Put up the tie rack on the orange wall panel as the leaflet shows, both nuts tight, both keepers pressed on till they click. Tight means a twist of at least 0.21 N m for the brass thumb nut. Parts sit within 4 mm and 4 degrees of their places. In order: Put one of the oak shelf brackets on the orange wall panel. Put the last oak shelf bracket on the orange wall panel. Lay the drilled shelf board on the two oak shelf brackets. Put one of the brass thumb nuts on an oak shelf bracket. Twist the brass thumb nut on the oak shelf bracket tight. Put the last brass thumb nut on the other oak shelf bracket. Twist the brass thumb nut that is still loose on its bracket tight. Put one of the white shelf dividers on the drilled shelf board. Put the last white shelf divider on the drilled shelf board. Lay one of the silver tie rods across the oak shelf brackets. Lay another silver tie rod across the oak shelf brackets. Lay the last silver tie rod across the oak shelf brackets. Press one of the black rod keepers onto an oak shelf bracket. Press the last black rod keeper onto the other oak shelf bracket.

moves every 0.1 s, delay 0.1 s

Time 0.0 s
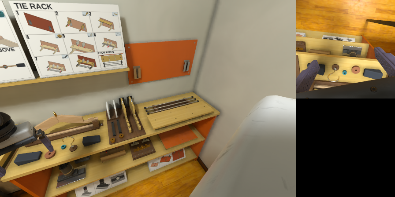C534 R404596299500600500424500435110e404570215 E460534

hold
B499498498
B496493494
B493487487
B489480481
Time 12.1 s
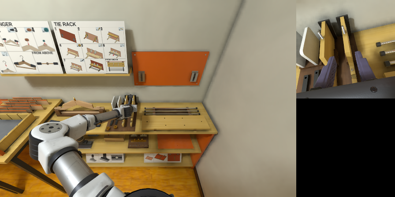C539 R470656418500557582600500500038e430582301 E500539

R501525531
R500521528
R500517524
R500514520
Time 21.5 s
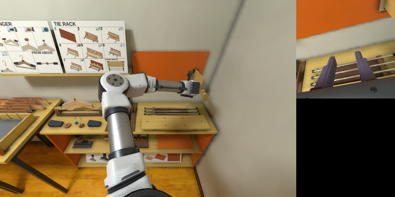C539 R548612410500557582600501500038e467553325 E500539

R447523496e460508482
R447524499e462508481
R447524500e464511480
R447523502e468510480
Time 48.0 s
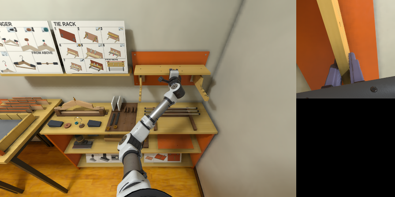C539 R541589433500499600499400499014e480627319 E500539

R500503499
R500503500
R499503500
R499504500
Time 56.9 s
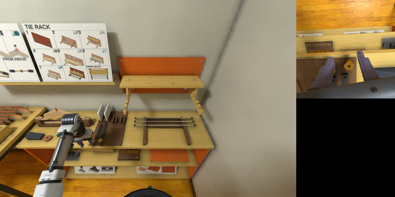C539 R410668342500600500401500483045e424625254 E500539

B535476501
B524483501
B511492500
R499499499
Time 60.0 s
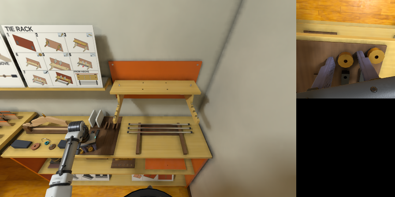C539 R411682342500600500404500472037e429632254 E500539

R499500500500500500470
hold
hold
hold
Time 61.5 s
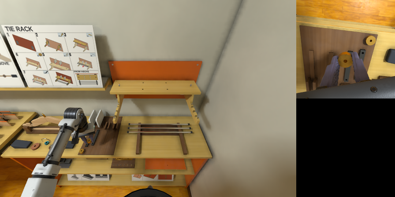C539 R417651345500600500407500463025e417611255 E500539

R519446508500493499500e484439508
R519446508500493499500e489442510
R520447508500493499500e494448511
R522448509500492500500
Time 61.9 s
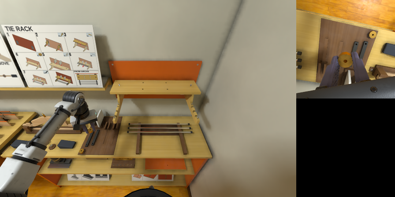C539 R424633348500600500411500455025e412588259 E500539

R528452509500490500500e501453514
R534456509500489499500e503454514
R539460509500487499500e506452515
R544466509500486499500e508463518
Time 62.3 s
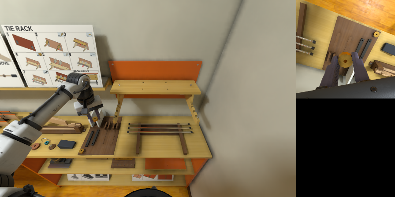C539 R436614351500600500418500442025e414570265 E500539

R548473509500484500500e510472523
R551478509500483500500e511481526
R552482509500482500500e512484527
R553484509500482499500e514483528
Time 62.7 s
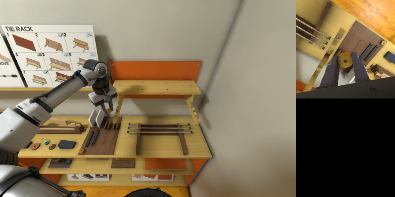C539 R456605355499600500434500425025e418560274 E500539

R554485509500482499500e516483529
R554484509500483499500e518483530
R554484509500483500500e520482530
R554484509500482500500e523481530
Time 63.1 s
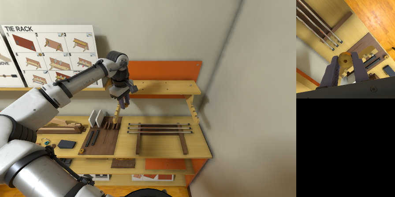C539 R478598358500600500454500411025e425553286 E500539

R554485510500482500500e525488533
R553485512500483499500
R553486514500484499500
R553487516501485500500
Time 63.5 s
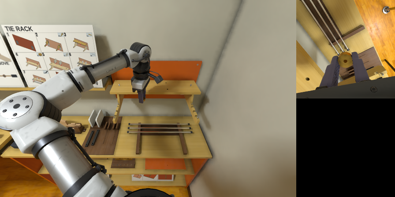C539 R500592363500600500477500403025e437548300 E500539

R552488518501485500500
R551488521500486499500e540487530
R550489523500487499500
R550490525501488500500
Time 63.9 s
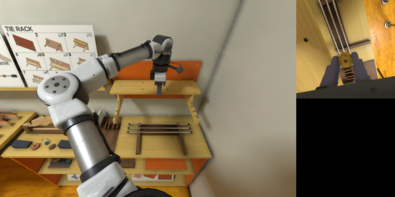C539 R520588371500600499497499400025e453543313 E500539

R550491526501488500500
R549491527501488500500
R549491527501488499500e553497521
R548491527501489500500e556498518
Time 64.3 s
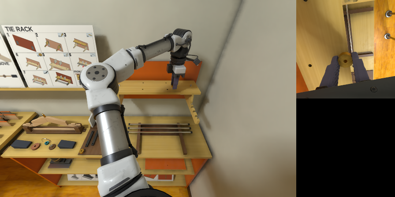C539 R540584382500600500514500401025e474542323 E500539

R547491527501489500500e559500515
R545492526501489500500e559503512
R538494521500491499500e552504508
R528495516500494500500
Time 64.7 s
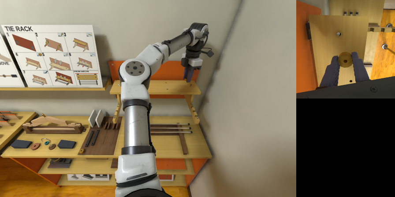C539 R558581391500600500528500404025e497543328 E500539

R514497509501497500500
hold
R499500501
hold
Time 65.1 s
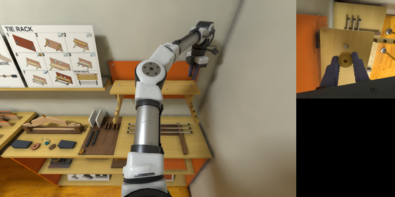C539 R562580394500600501531501405025e503543328 E500539

hold
R501507500
R503513500
R504517500
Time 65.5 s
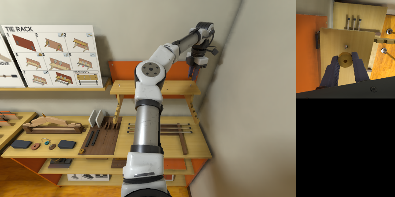C539 R563583394500600501531501405025e502544329 E500539

R504516500
R502514500
R501511500
hold
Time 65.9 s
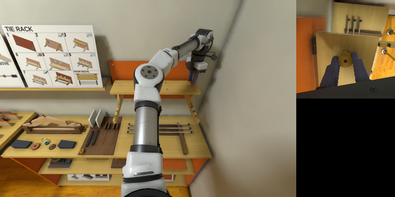C539 R564589394500600501531501405025e501547330 E500539

hold
R500500500
hold
R500500500
R500501500
R500503500500499500500
R500505500
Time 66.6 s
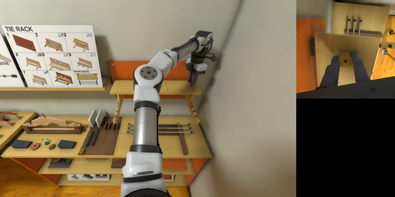C539 R564590394500600501531501405025e501548330 E500539

R500506500
R500506500
R500505500
R500504500
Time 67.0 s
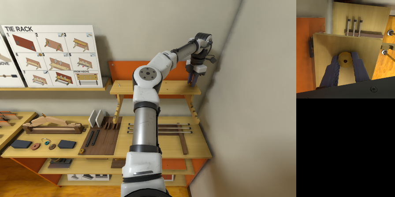C539 R564592394500600501531501405025e500549331 E500539

R500500500
hold
hold
hold
hold
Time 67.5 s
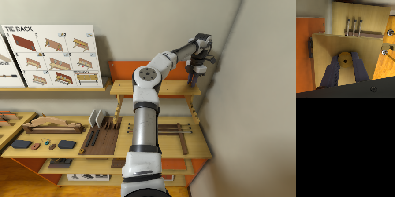C539 R564592394500600500531501405025e500549331 E500539

hold
R499500500500512500500
R499500500501527501500
R499500500501544501500
R499500500501556501500e500503502
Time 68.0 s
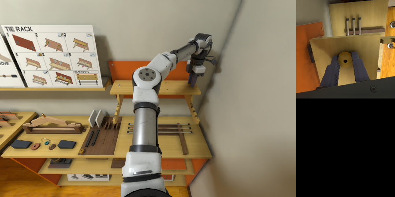C539 R564592394500600501489501401025e500550331 E500539

R499500499500563501500
R499500499500565501500e499502500
R499500499500566501500
R499500499501565501500
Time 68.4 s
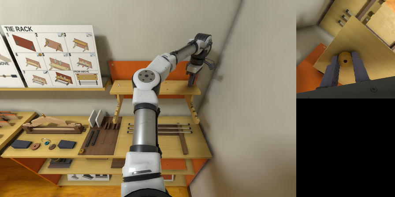C539 R564592394500600501422500437025e500551331 E500539

R499500498501565501500e499504502
R499500498500565501500
R498500498500565501500e500502501
R498500498500565502500
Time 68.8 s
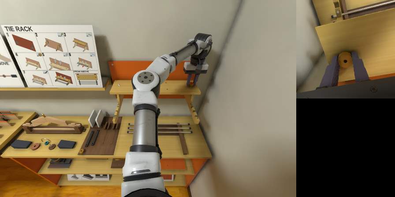C539 R564592394501600501402500522025e500553332 E500539

R497500498500565502500e501502501
R497500498500565502500
R497500498501565502500e499501501
R497500498501563502500
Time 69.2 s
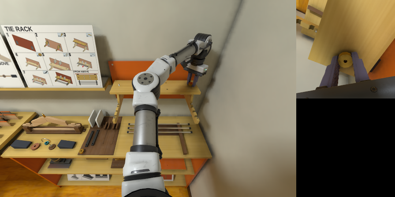C539 R564592394501600501456500590025e500555332 E500539

R497500499501553502500
R497500499500539501500e499500500
R497500499500522501500
hold
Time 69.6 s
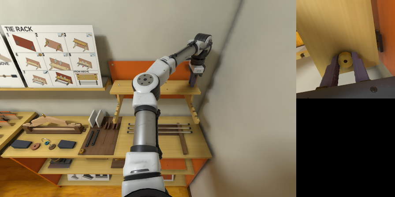C539 R564592394501600501512499599025e500555333 E500539

hold
hold
R500499500500500500500
hold
hold
hold
R500500500
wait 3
R499500500500500501514
R498500500500498501513
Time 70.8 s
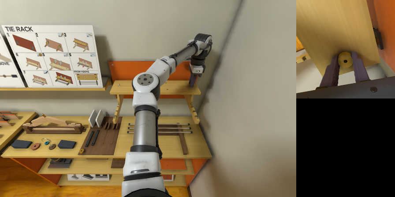C539 R564592394500600501514499599025e501555333 E500539

R498500500500487501500
R498500500500474500500
R500500499500457500500e499498499
R500500500499444499500
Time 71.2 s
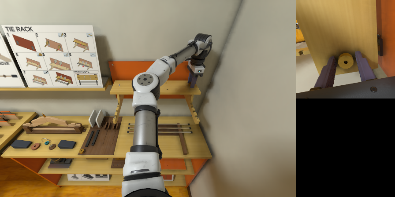C539 R564592394500600501480499598038e500555333 E500539

R500500500499437499500e500496499
R500500500499435499500
R500500500500435500500e500495498
R500500500500435500500
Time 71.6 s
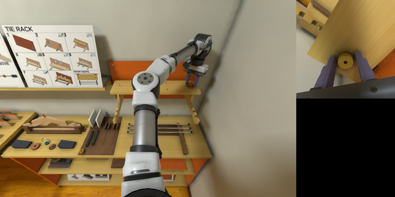C539 R564592394499600501407499537038e500553332 E500539

R500500500499435500500e501495498
R500500500499435499500
R500500500500436499500
R500500500500436499500e499496499
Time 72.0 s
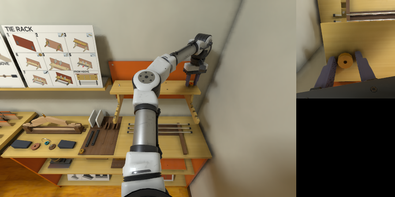C539 R564592394499600501408500460038e500552332 E500539

R501500500500435499500
R500500500500435499500e501493499
R500501500499435499500
R500500500499437499480
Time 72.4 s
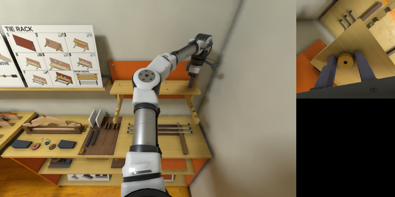C539 R564592394500600501474501403038e500550331 E500539

R501499500500448499500e501495499
R500500500500464500500
R500500500500491500500
R500500499500518500500
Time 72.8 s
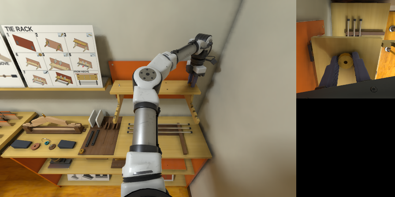C539 R564592394500600501524501403027e501549331 E500539

R500500499500542501500e501502501
R500500499500557501500
R500500500500564501500e500503500
R500500500500565500500
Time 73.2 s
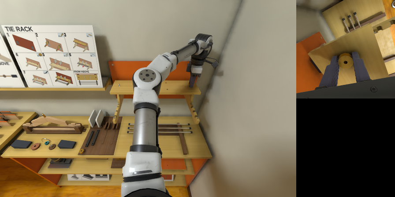C539 R564592394499600501456501410027e501551331 E500539

R500500500500565501500
R500500500500565501500e501504501
R500500500500564501500
R500500500500564500500e500502501
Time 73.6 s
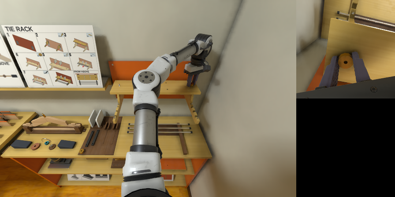C539 R564592394500600501402500478027e501552332 E500539

R500500500500565501500
R500500500501565501500
R500500500501565501500e500503501
R500500500500565501500
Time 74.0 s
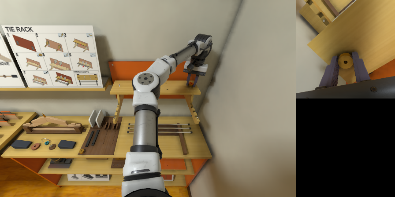C539 R564593394500600501422499563027e500554332 E500539

R500500500500565501500e501501500
R500500500500563500514
R500500500501552500511
R500500500501537500500
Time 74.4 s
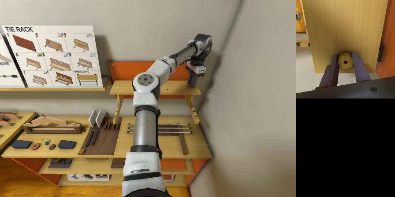C539 R564593394500600501494499600032e501556333 E500539

R500500500500509500500e500498499
R500500500500482500500
R500500500500458500500
R500500500500444500500e500497499
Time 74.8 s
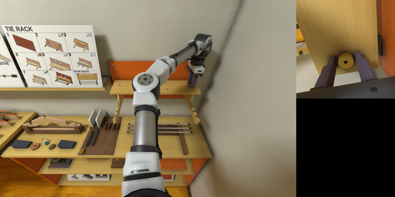C539 R564592394500600501481499598038e500555333 E500539

R500500500499436499500
R500499500499435499500e501495499
R500500500499435499500
R500500500500435500500e501495499
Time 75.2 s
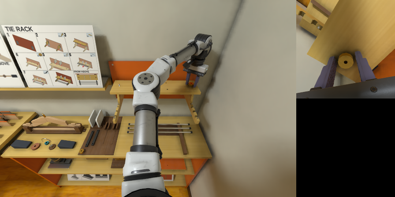C539 R564592394500600501412500547038e501554332 E500539

R500501500500435500500
R500500500500436499500e499495499
R500500500499436499500
R500499500499435499500e500495498
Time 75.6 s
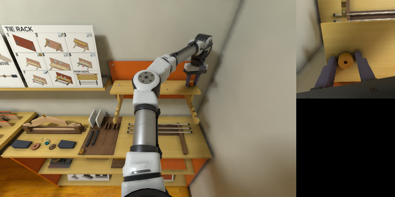C539 R564592394499600501408500460038e501552332 E500539

R500500500500435499500
R500500500500435499500e498494498
R500501500500435499500
R500500500499437500481
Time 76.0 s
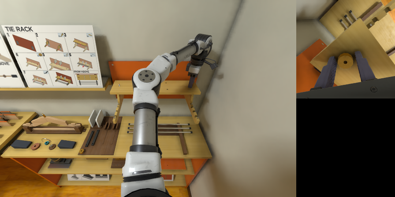C539 R564593394500600501474501403038e500550331 E500539

R500500500499448500500e502495498
R500500500500462500500
R500499500501479500500
hold
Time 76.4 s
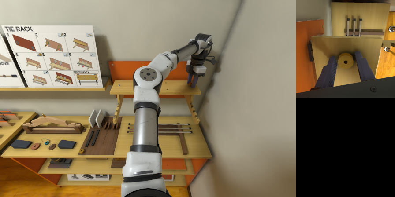C539 R564592394499600501530501405028e501549331 E500539

hold
R500500499500500500500
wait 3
R500500499500513500500
R500500499500527500500
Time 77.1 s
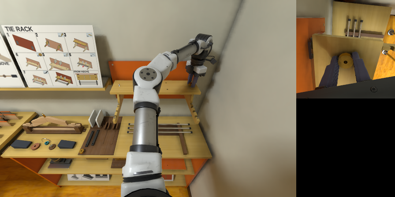C539 R564592394499600501531501405027e501549331 E500539

R500500499500545500500e499503501
R500500500500557500500
R500500500500564501500
R500500500500565501500e500505501
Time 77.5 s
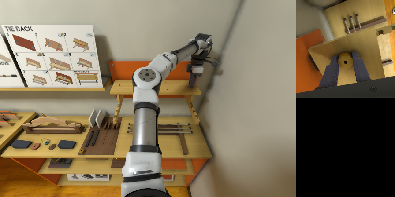C539 R564592394500600501467501406027e500551331 E500539

R500500500500565501500
R499500500500565501500e500502501
R499500500500565501500
R500500500500565501500e501502500
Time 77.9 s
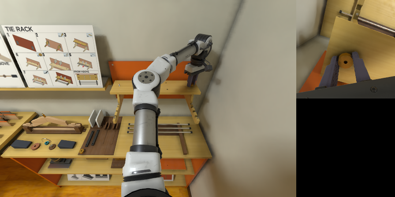C539 R564593394500600501405500468027e500553332 E500539

R500500500500564501500
R500500500501564501500
R500500500501565501500e499502500
R500500500501565501500
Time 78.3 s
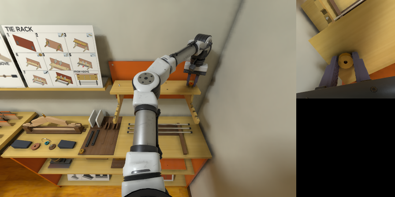C539 R564593394500600501415500553027e500554332 E500539

R500500500501565501500
R500500500501563501514e500502501
R500500500501552501511
R500500500500537501500
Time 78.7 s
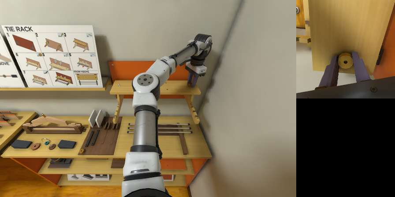C539 R564593394500600501487499599029e500555333 E500539

R500501500500509500500
R500500500500482500500
R500500500500458500500e499496498
R500500500500444500500
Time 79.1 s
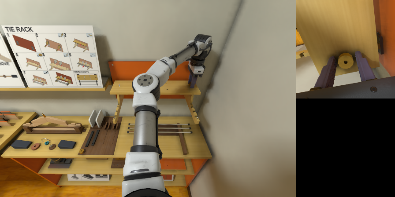C539 R564593394499600501490499599038e501555333 E500539

R500500500500437499500
R500500500500435499500e499496499
R500500500499435499500
R500499500499435499500e500494498
